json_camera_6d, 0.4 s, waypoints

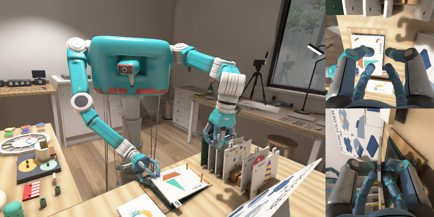R -29 256 665, 65 34 -68, 39 62 68, 8, tips 0 -11 120, 10 0 120, 0 10 120, -11 0 120. L 191 119 633, -9 91 40, 99 12 -6, 29, tips 0 21 123, 21 0 123, 0 -21 123, -21 0 123. Base. Camera 477, 5 -96 -29
{"right": {"position": [-0.029, 0.256, 0.665], "rotation": [-0.651, 0.711, -0.268, 0.391, 0.615, 0.684], "gripper": 0.008, "thumb": [0.000, -0.011, 0.120], "index": [0.010, 0.000, 0.120], "middle": [0.000, 0.010, 0.120], "ring": [-0.011, 0.000, 0.120]}, "left": {"position": [0.191, 0.119, 0.633], "rotation": [0.105, -0.395, 0.913, 0.991, 0.122, -0.061], "gripper": 0.029, "thumb": [0.000, 0.021, 0.123], "index": [0.021, 0.000, 0.123], "middle": [0.000, -0.021, 0.123], "ring": [-0.021, 0.000, 0.123]}, "base": [0.000, 0.000, 0.000]}

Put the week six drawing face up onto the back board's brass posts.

{"right": {"position": [-0.039, 0.252, 0.676], "rotation": [-0.651, 0.711, -0.268, 0.390, 0.615, 0.685], "gripper": 0.000, "thumb": [0.000, -0.009, 0.119], "index": [0.008, 0.000, 0.119], "middle": [0.000, 0.008, 0.119], "ring": [-0.009, 0.000, 0.119]}, "left": {"position": [0.302, 0.103, 0.638], "rotation": [0.138, -0.272, 0.952, 0.974, 0.212, -0.081], "gripper": 0.029, "thumb": [0.000, 0.022, 0.123], "index": [0.022, 0.000, 0.123], "middle": [0.000, -0.021, 0.124], "ring": [-0.022, 0.000, 0.123]}, "base": [0.000, 0.000, 0.000]}
